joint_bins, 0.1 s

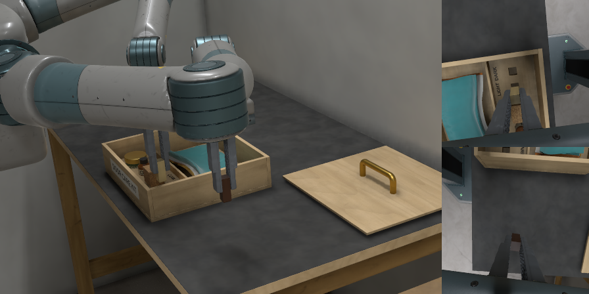R joints 103 66 -103 137 -88 85 -16, 415 -314 134, 0 0 -100, 100 -6 0, 17. L joints 104 3 -109 125 92 -67 30, 370 -55 88, -1 0 -100, -100 -2 1, 17. Torso joints 720. Base. Camera -83 -1499 741, 36 85 -38, 90 -42 -9

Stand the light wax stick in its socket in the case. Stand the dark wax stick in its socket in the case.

128 128 128 128 128 128 128 29 126 128 127 127 126 129 128 29 128 128 128 128
